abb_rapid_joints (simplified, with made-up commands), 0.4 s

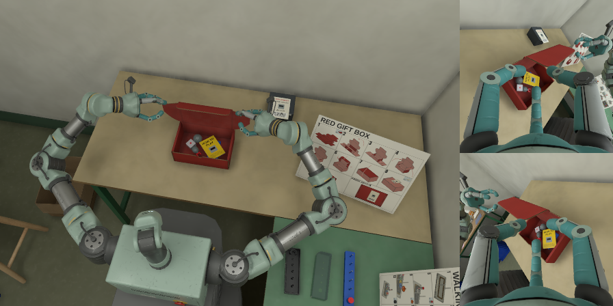R joints 89 54 -65 97 -84 61 -59, 590 -161 1043, 44 79 -43, 12 -52 -84, 40, tips 0 -28 146, 24 14 146, -24 14 146. L joints 86 53 -61 96 -86 64 -59, 592 158 1043, 44 -79 -43, -12 -52 85, 40, tips 0 28 147, 25 -14 146, -24 -14 146. Torso joints 198. Base. Camera -173 -234 2163, 47 8 -88, 16 -99 0
T_ROB_R: MoveAbsJ [88.6,54.1,-64.6,96.5,-83.7,61.3,-58.7], v10, fine, tool0;
T_ROB_R: g_MoveTo 39.7;
T_ROB_R: Set_thumb [0.0,-27.6,146.4];
T_ROB_R: Set_index [24.2,14.1,146.5];
T_ROB_R: Set_middle [-24.2,13.9,146.3];
T_ROB_L: MoveAbsJ [86.2,52.8,-60.8,95.9,-86.2,63.7,-59.0], v10, fine, tool0;
T_ROB_L: g_MoveTo 40.3;
T_ROB_L: Set_thumb [0.0,28.2,146.7];
T_ROB_L: Set_index [25.0,-13.8,146.1];
T_ROB_L: Set_middle [-24.0,-13.9,146.4];
Set_torso [198.2];
Set_base [0.0,0.0,0.0];

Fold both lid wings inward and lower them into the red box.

T_ROB_R: MoveAbsJ [100.1,42.7,-77.3,63.3,-84.1,94.1,-63.5], v400, fine, tool0;
T_ROB_R: g_MoveTo 40.0;
T_ROB_R: Set_thumb [0.0,-27.6,146.1];
T_ROB_R: Set_index [24.9,13.7,146.2];
T_ROB_R: Set_middle [-25.1,14.7,146.5];
T_ROB_L: MoveAbsJ [98.4,41.9,-74.1,62.4,-86.5,95.8,-64.0], v400, fine, tool0;
T_ROB_L: g_MoveTo 40.6;
T_ROB_L: Set_thumb [0.0,29.0,146.8];
T_ROB_L: Set_index [25.7,-14.4,146.1];
T_ROB_L: Set_middle [-23.7,-13.9,146.3];
